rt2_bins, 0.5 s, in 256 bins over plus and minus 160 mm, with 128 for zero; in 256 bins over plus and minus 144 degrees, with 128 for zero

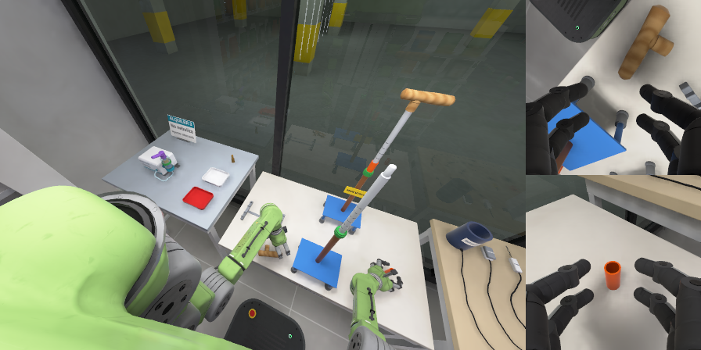R 524 -411 778, 61 -61 -50, -71 -71 0, 45, tips 19 -31 146, 18 30 146, -18 31 147, -18 -31 146. L 402 81 835, -5 -25 -97, 71 68 -21, 54, tips 18 35 146, 18 -35 146, -18 -35 147, -18 35 146. Base. Camera 103 33 1680, 60 28 -75, 42 -91 0

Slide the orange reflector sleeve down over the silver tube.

0 128 128 128 128 128 128 162 128 128 128 128 128 128 128 128 128 128 128 128 124 142 86 139 126 110 146 128 128 128 128 128 128 128 128 128 128 128 128 128 128 128
